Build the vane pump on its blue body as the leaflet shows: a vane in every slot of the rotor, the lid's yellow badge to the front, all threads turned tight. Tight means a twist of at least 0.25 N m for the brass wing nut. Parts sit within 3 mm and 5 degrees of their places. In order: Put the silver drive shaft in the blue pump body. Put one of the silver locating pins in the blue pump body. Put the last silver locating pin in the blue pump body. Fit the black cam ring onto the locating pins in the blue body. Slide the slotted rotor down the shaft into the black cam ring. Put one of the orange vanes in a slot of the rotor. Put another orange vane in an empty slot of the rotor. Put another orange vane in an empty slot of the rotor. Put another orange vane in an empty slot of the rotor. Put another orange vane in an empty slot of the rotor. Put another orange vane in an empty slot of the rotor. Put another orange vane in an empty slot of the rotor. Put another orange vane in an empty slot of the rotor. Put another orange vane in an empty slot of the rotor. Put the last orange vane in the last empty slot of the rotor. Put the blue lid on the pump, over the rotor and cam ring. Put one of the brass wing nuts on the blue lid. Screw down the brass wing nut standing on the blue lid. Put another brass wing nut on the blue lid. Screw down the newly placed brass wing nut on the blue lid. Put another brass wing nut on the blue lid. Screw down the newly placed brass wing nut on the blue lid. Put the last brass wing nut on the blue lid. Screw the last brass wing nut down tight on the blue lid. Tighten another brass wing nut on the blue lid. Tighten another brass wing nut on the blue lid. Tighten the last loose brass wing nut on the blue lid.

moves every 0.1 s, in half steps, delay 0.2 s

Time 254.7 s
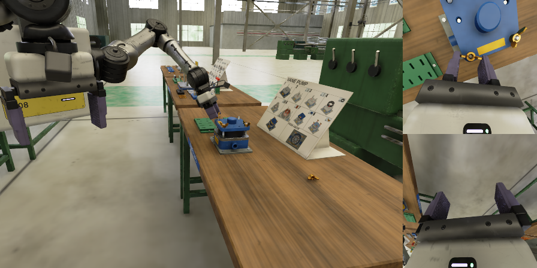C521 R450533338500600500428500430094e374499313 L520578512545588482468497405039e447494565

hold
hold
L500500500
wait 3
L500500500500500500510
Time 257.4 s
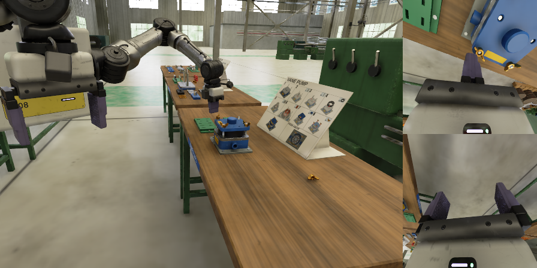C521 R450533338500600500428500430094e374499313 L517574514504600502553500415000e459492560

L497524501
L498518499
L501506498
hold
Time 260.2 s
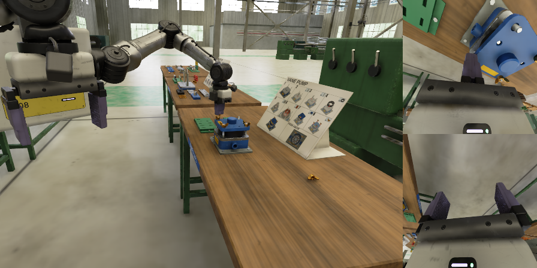C521 R450533339500600500428500430094e374499313 L524577518500600500559500419000e463495559

L521500461
L503500457
L479500461
L459500465
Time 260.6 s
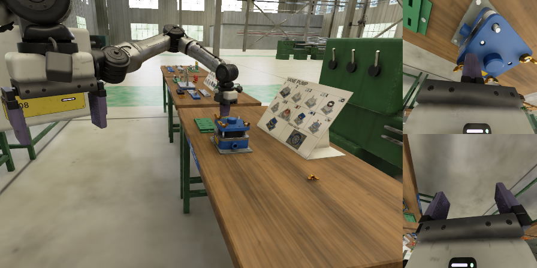C521 R450533338500600500428500430094e374499313 L529577511500600500559500419000e469499557

L449502468
L452502483
L463500502
L469500523
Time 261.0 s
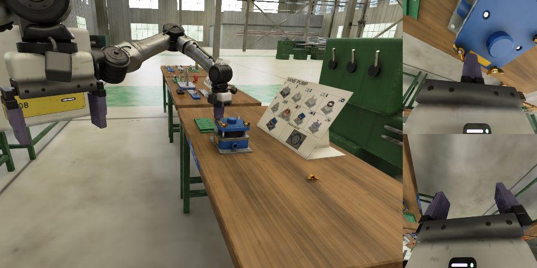C521 R450533338500600500428500430094e374499313 L521577504500600500559500419000e469498557

L476500535
L487500540
L507500541e482498509
L532500540e497508505
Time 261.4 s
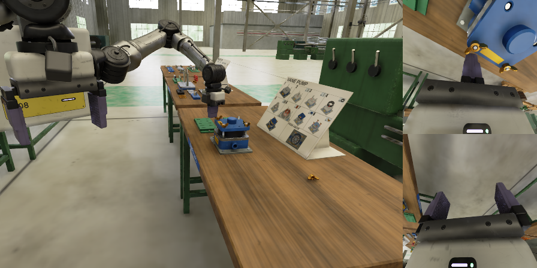C521 R450533338500600500428500430094e374499313 L515577509500600500559500419000e463494559

L549498537e509512500
L550498529
L542500509
L535502484
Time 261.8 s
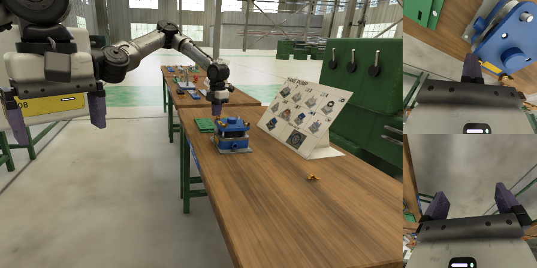C521 R450533338500600500428500430094e374499313 L522577517500600500559500419000e462495560

L531500468
L521500461
L504500460
L479500461
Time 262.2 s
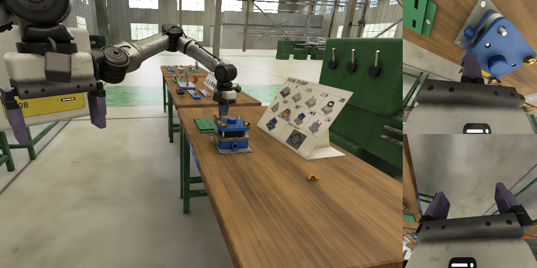C521 R450533338500600500428500430094e374499313 L529577514500600500559500419000e467498558

L459502460
L452502466
L453500482
L462500506
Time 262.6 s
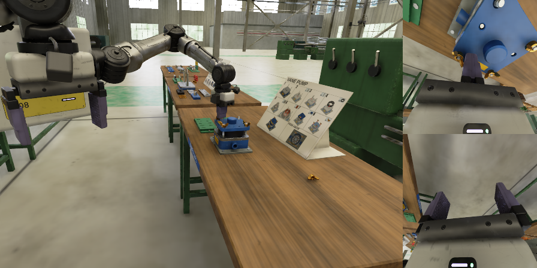C521 R450533338500600500428500430094e374499313 L522577505500600500559500419000e469498557

L467500522
L474500530
L484500537e469492514
L505500540
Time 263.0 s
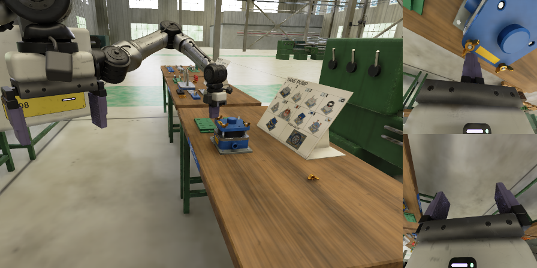C521 R451533338500600500428500430094e374499313 L516577506501600500559499419000e465495558

L525500539
L541500535
L551500532
L547498514
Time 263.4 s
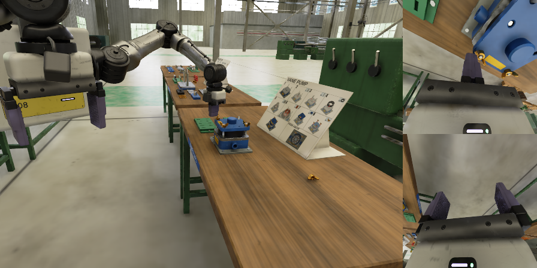C521 R450533338500600500428500430094e374499313 L518578514500600500559500419000e461494560

L537500493
L530500475
L525500463
L511500459
